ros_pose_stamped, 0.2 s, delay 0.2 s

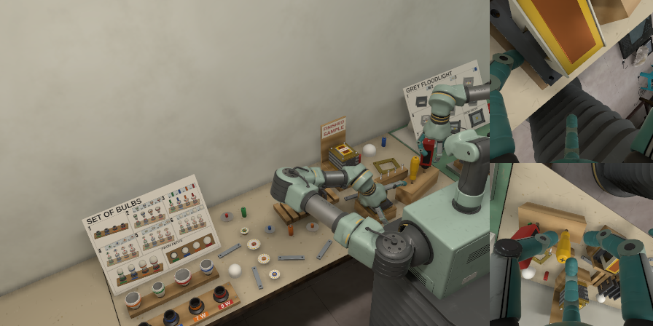R 391 -279 246, 0 0 -100, 0 100 0, 38, tips 0 -27 146, 23 13 146, -23 14 146. L 389 -68 97, 0 -50 -86, 0 -86 50, 142, tips 0 112 126, 61 -35 147, -62 -35 147. Base. Camera -520 794 1344, 72 -28 -63, -44 -89 -12
right_pose: {position: {x: 0.3909, y: -0.2793, z: 0.2457}, orientation: {x: -0.002, y: -1.000, z: -0.001, w: 0.002}}
right_gripper: {position: 0.0375}
right_thumb: {thumb_x: 0.0000, thumb_y: -0.0272, thumb_z: 0.1464}
right_index: {index_x: 0.0226, index_y: 0.0130, index_z: 0.1462}
right_middle: {middle_x: -0.0233, middle_y: 0.0135, middle_z: 0.1463}
left_pose: {position: {x: 0.3893, y: -0.0682, z: 0.0967}, orientation: {x: 0.966, y: 0.000, z: -0.002, w: 0.260}}
left_gripper: {position: 0.1421}
left_thumb: {thumb_x: 0.0000, thumb_y: 0.1119, thumb_z: 0.1261}
left_index: {index_x: 0.0607, index_y: -0.0350, index_z: 0.1470}
left_middle: {middle_x: -0.0624, middle_y: -0.0349, middle_z: 0.1466}
base: {forward: 0.0000, left: 0.0000, turn_left: 0.000}

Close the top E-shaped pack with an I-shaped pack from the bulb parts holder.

right_pose: {position: {x: 0.3910, y: -0.2795, z: 0.2456}, orientation: {x: -0.002, y: -1.000, z: -0.002, w: 0.002}}
right_gripper: {position: 0.0372}
right_thumb: {thumb_x: 0.0000, thumb_y: -0.0268, thumb_z: 0.1463}
right_index: {index_x: 0.0231, index_y: 0.0134, index_z: 0.1462}
right_middle: {middle_x: -0.0234, middle_y: 0.0135, middle_z: 0.1463}
left_pose: {position: {x: 0.3899, y: -0.0610, z: 0.0963}, orientation: {x: 0.966, y: -0.001, z: -0.002, w: 0.260}}
left_thumb: {thumb_x: 0.0000, thumb_y: 0.1118, thumb_z: 0.1262}
left_index: {index_x: 0.0619, index_y: -0.0354, index_z: 0.1465}
left_middle: {middle_x: -0.0620, middle_y: -0.0348, middle_z: 0.1467}
